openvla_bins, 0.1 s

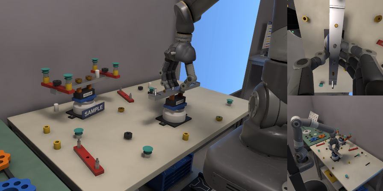R 132 -38 945, -8 93 36, -72 -31 62, 26, tips 0 -27 175, 30 22 177, 0 22 178, -30 22 177. Base. Camera 428, 6 -94 -34

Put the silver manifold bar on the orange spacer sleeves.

128 129 128 128 128 128 19 128 120 132 128 137 131 128 136 131 128 137 131 128 128 128
